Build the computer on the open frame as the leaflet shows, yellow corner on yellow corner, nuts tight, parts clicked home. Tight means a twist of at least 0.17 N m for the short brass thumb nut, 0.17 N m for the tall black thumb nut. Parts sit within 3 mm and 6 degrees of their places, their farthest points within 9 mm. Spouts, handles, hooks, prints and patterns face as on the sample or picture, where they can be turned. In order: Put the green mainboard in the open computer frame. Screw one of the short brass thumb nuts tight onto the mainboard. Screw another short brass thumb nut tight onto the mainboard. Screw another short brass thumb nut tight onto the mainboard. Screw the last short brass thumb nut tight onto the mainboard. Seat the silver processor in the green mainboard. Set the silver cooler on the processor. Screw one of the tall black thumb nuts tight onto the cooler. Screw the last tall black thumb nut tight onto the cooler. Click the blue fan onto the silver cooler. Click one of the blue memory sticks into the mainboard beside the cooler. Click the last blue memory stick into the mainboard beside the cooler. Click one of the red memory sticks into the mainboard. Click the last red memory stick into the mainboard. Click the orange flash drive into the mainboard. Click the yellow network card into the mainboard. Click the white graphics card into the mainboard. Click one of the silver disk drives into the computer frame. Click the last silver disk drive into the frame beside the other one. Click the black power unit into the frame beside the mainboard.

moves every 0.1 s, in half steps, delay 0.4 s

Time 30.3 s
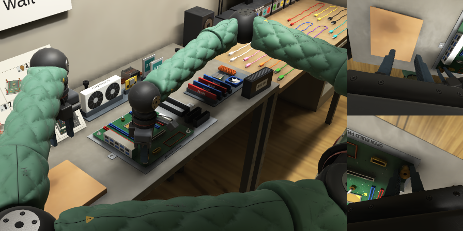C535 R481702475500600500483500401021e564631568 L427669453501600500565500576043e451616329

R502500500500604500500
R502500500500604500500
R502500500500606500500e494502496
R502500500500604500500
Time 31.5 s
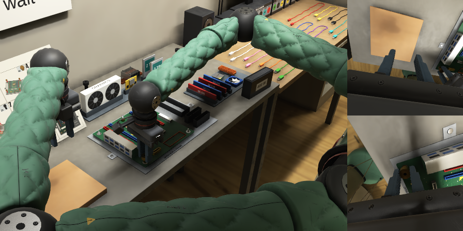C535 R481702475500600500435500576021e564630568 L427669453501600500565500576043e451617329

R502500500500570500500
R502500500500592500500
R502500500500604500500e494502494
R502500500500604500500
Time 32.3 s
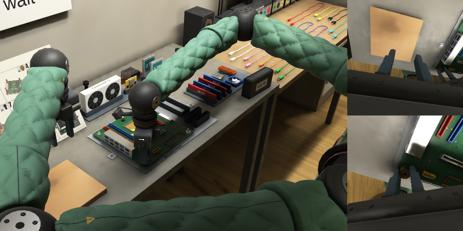C535 R481702475500600500520500598021e564628568 L427669453500600500565499576043e451617329

R502500500500606500500
R502500500500604500500
R502500500500594502500
R502500500500578502500
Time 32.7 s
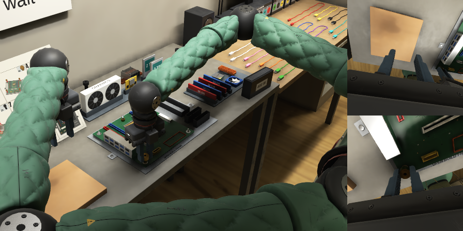C535 R481702475500600500584500554021e564628568 L427669453500600500565499576043e451617329

R502500500500548500500
R502500500500520500500
hold
hold
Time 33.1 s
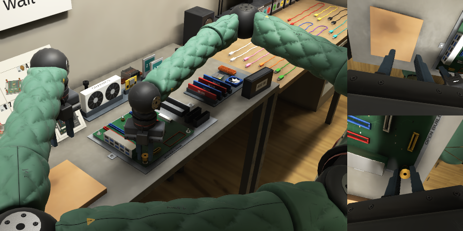C535 R481702475500600500598500480021e564626567 L427669453501600500565500576043e451617329

R502498500500500500500
hold
hold
hold
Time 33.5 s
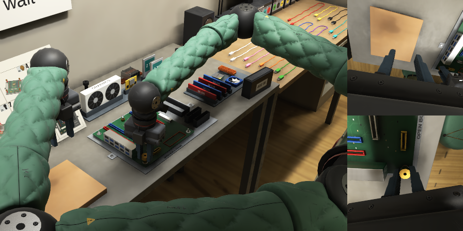C535 R481702475500600500591500458021e563626567 L427669453501600500565500576043e451617329

R502498500500468502510
R502500500500436502500
R502500500500414500500
R504498500500402500500
R504496500500396500500
R504496500500394502500e496510498
R502496500500392502500
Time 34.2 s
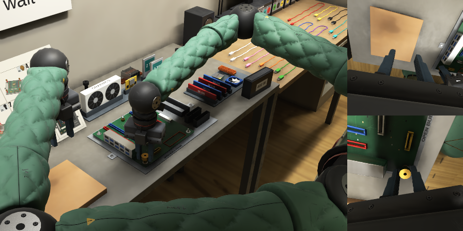C535 R480702475500600500598500481031e564627568 L427669453501600500565499576043e451617329

R502496500500394500500
R502498500500396500500
R502498500500394500500
R504498500500394500500e496510498
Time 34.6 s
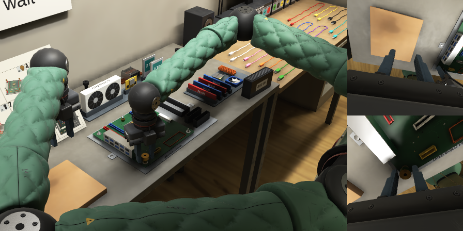C535 R481703475500600500584500555031e564628568 L427669453501600500565500576043e451616329

R504498500500394502500
R502496500500396502500
R502498500500394500500
R502498500500394500500
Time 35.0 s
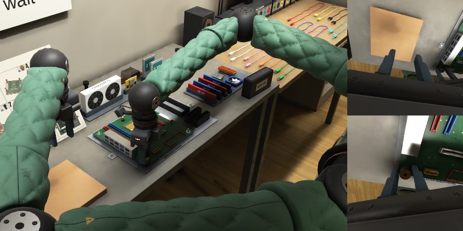C535 R480703475500600500518500598031e564630568 L427669453501600500565499576043e451616329

R504498500500394500500e496504496
R504496502500394500500
R502496500500394500500
R502494500500396500500
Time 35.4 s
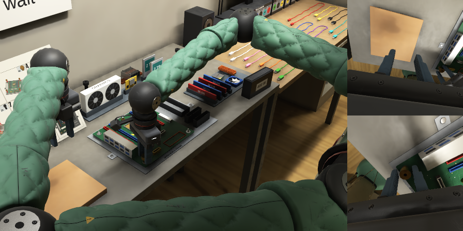C535 R480703475500600500441500581031e564630568 L427669453500600500565500576043e451616329

R504498500500394500500
R504498500500392502500e494510496
R502498500500394502500
R502496500500394500500
